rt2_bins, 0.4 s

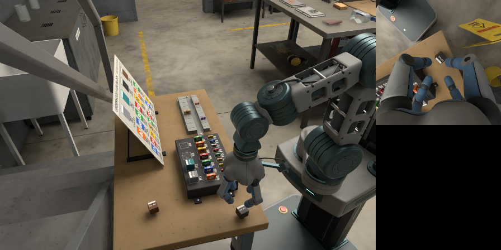R 426 49 96, 0 0 -100, 100 4 0, 49, tips 0 -34 157, 34 0 157, 0 34 157, -34 0 158. Base. Camera 760 437 745, -33 -71 -62, -89 46 -5

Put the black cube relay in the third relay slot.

0 126 136 116 127 129 121 176 128 128 128 128 128 128 128 128 128 128 128 128 128 128 128
